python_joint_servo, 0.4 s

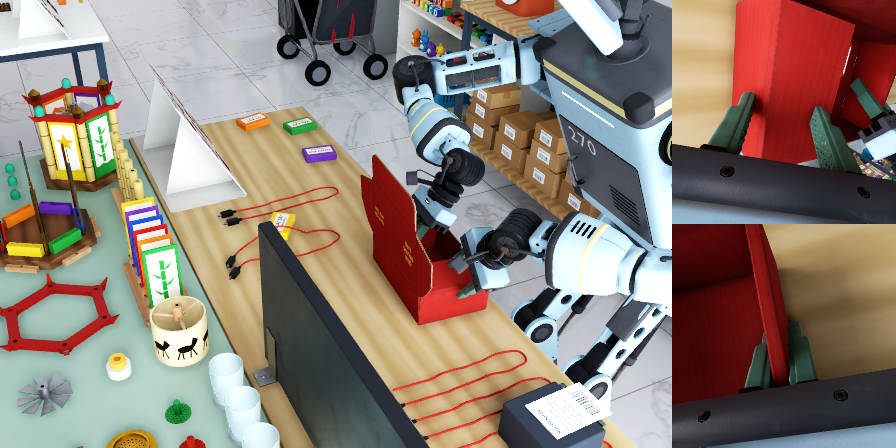R joints 104 28 -102 116 37 -82 98, 504 -84 26, 57 -1 -82, -1 -100 1, 10. L joints 104 52 -90 111 90 -51 54, 496 130 85, 15 -55 -82, -8 -84 54, 53. Torso joints 408. Base. Camera 1136 1114 987, -30 -77 -56, -94 35 1
right.servo_j([1.811, 0.484, -1.786, 2.018, 0.640, -1.433, 1.703])
right.gripper.move(0.010)
left.servo_j([1.822, 0.900, -1.566, 1.944, 1.567, -0.888, 0.943])
left.gripper.move(0.053)
torso.move(0.408)
base.move(0.000, 0.000, 0.000)

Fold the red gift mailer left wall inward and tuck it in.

right.servo_j([1.802, 0.481, -1.797, 2.014, 0.611, -1.427, 1.712])
right.gripper.move(0.009)
left.servo_j([1.939, 0.739, -1.681, 1.953, 1.334, -1.113, 1.251])
left.gripper.move(0.039)
